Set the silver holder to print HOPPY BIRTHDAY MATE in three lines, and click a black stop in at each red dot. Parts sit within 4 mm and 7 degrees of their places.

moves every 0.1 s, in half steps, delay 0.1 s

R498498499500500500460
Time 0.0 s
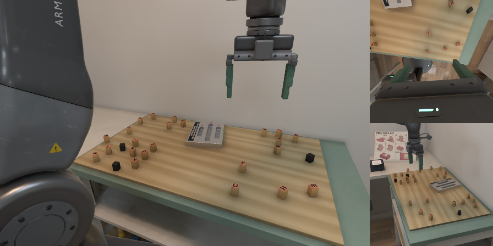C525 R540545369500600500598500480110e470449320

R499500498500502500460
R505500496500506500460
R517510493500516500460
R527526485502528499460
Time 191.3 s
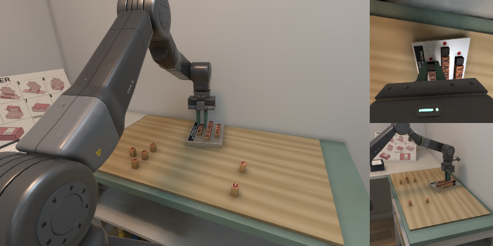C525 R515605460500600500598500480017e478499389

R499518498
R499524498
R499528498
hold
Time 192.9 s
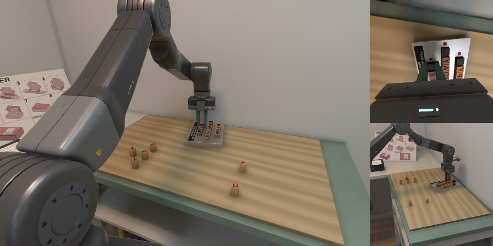C525 R515605460500600500598500480017e478499389

hold
hold
hold
hold
hold
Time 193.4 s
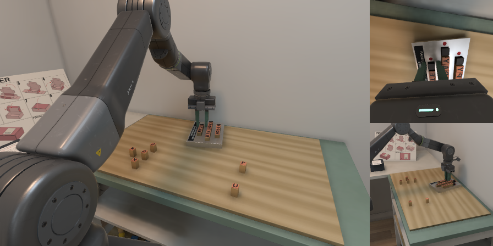C525 R515604460500600500598500480025e478499389

R499490496
R499478496
R499454498
R499430496500500500540
R500410485500500500540
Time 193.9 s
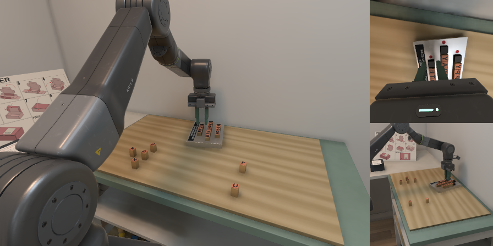C525 R515600460500600500598500480025e477496388

R500402473500500500540
R501400456500500500540
R501404443500500500539
R500416439
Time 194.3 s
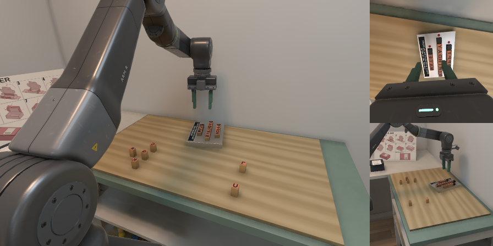C525 R516580455500600500598500480063e476484379

R499434444
R500458458
R501478475
R501492489
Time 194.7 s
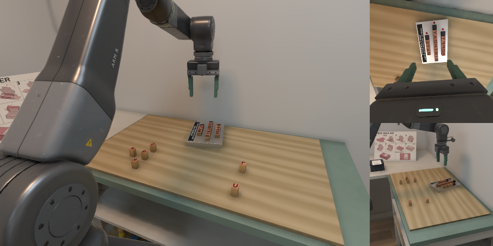C525 R516565443500600500598500480081e474473367

hold
hold
hold
hold
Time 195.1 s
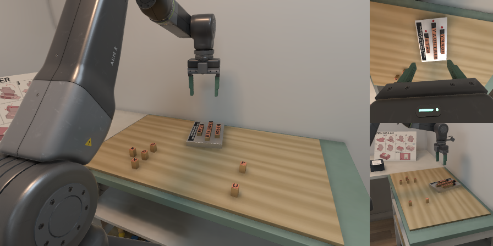C525 R516564442500600500598500480081e474472366

hold
hold
hold
hold
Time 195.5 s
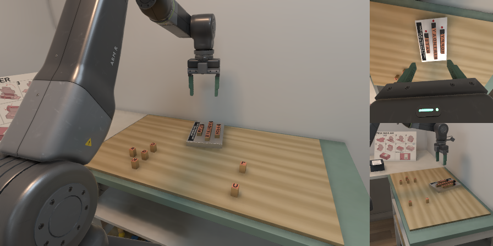C525 R516564442500600500598500480081e474472367

hold
hold
hold
hold
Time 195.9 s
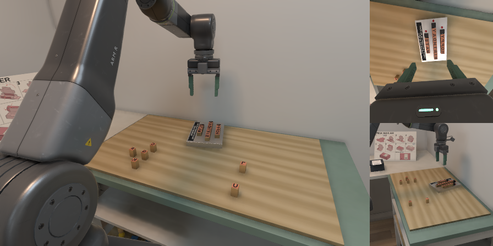C525 R516564442500600500598500480081e474472367

done
